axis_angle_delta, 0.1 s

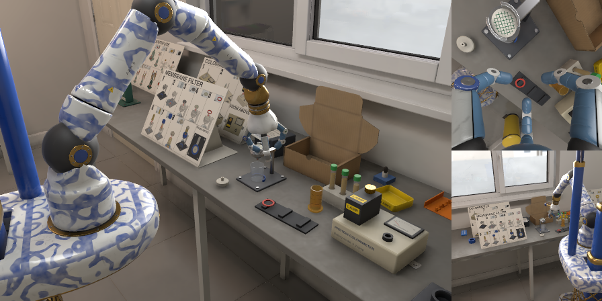R 594 147 153, 23 7 -97, 59 -81 8, 53, tips 0 -34 135, 30 17 135, -30 17 135. Base. Camera 96 -842 689, 31 85 -43, 93 -36 -3

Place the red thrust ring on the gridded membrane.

position: -0.5 -2.9 -4.6; rotation: -0.20 0.38 -0.90 7.7; gripper: 5.3; thumb: 0.0 0.0 0.0; index: 0.0 0.0 0.0; middle: 0.0 0.0 0.0
base: 0.0 0.0 0.0
